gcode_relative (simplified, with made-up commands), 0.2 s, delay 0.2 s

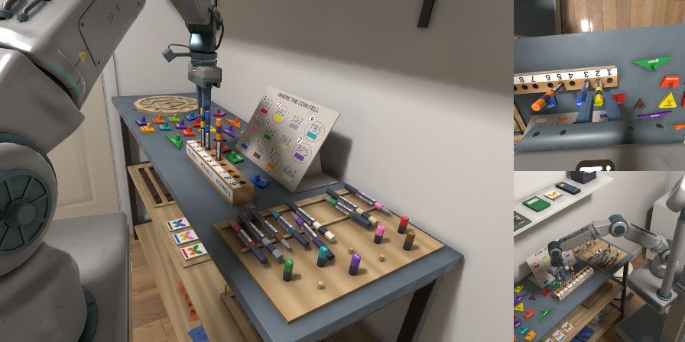R 370 576 148, 0 1 -100, -18 98 1, 21. Base. Camera 202 -280 391, 33 84 -43, 94 -33 7

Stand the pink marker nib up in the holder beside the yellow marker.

G91 G1 X0.1 Y0.7 Z21.0
